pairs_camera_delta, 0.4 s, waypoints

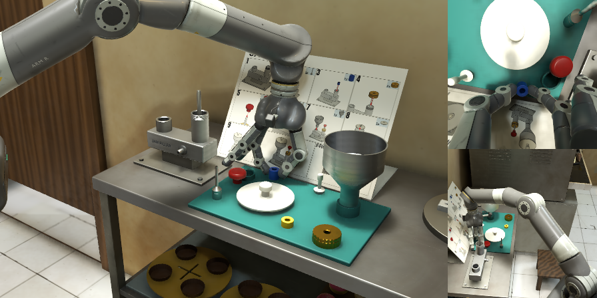R 119 43 1167, -8 94 34, -91 -21 36, 19, tips 0 -22 176, 30 108 170, 0 20 178, -30 103 173. Base. Camera 562, -1 -91 -41

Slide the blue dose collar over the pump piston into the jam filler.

position x=-2 y=-63 z=-20 rotation rx=+0.0 ry=+0.0 rz=-0.1 grip=-15 thumb thumb_x=+0 thumb_y=+9 thumb_z=-3 index index_x=+0 index_y=-1 index_z=+1 middle middle_x=+0 middle_y=-15 middle_z=-5 ring ring_x=+0 ring_y=+6 ring_z=-4 | base forward=+0 left=+0 turn_left=+0.0
